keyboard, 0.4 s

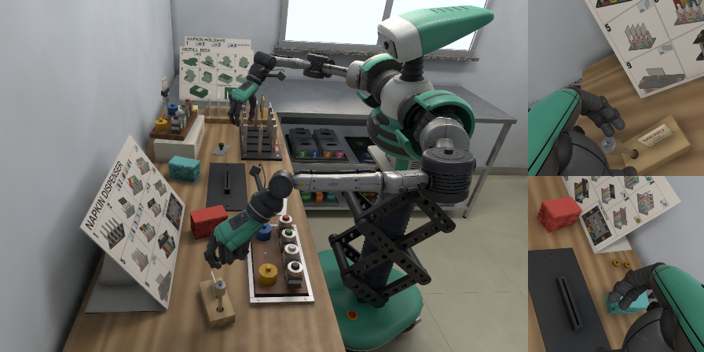R -39 519 1199, -1 100 0, -71 0 -71, 51, tips 15 13 124, 24 80 125, 6 80 125, -10 40 66, -22 39 59. L -39 597 592, 0 100 1, 93 0 38, 42, tips 15 -18 125, 24 -75 126, 6 -75 125, -10 -40 66, -21 -39 60. Base. Camera 751, 4 53 85, 100 -7 0

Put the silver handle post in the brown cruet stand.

R> x1 L> a13 f2 s36 q2 x1
